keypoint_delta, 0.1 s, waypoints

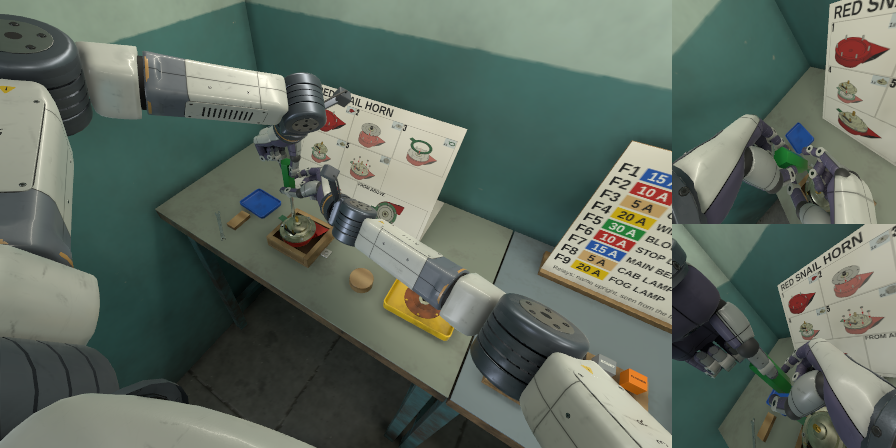R -104 481 562, -89 31 35, 37 0 93, 23, tips 15 20 125, 15 73 125, 6 44 74, -10 41 66, -22 39 60. L -109 439 565, -1 100 0, 64 0 -77, 11, tips 16 -28 124, 15 -63 126, 7 -44 63, -10 -41 57, -22 -41 52. Base. Head 24 48. Camera 645, 0 74 67, 100 0 0

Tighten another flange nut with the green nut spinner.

R501500501497500496500500504t500499500i500500500m500500500r500500500l500500500 L500500502480500502520500494t501488497i502513496m500500500r499499499l501501501 B500500500 E499500
